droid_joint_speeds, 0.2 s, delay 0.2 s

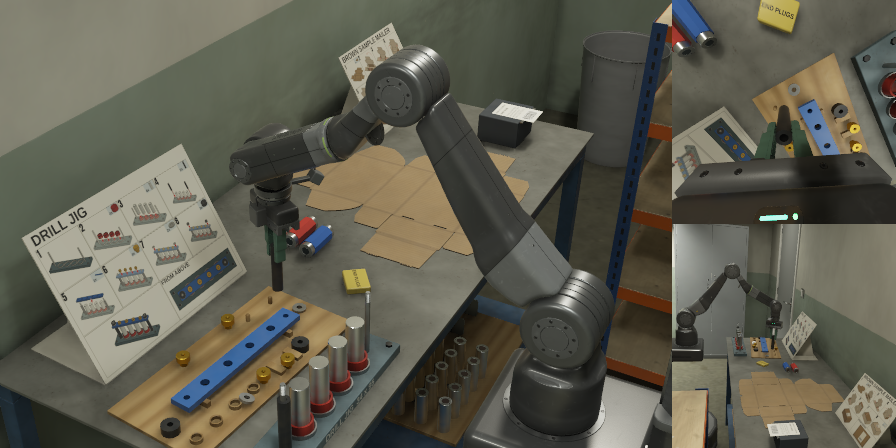R joints 2 48 69 0 63 -62, 644 -84 140, 0 0 -100, -87 50 0, 20. Torso joints 490. Base. Camera -183 1198 1147, 41 -75 -53, -88 -48 0

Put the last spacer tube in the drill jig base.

[-0.10, -0.61, 0.63, 0.00, -0.03, 0.10, 0.92, 0.000, 0.000, 0.000, 0.00]
